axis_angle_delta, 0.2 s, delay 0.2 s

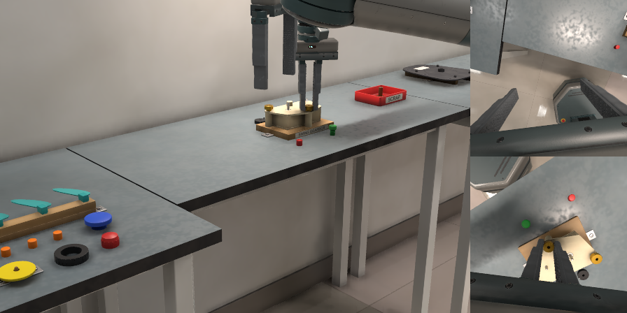R 625 -119 72, 0 0 -100, 87 49 0, 21. L 559 259 229, 0 0 -100, 0 -100 0, 128. Camera 91 1384 491, 42 -85 -33, -90 -44 -1

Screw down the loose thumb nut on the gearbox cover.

right position: -0.1 0.0 0.0; rotation: 0.00 0.00 -1.00 57.3; gripper: 0.0
left position: 0.0 0.0 0.0; rotation: 0.35 -0.93 -0.03 0.1
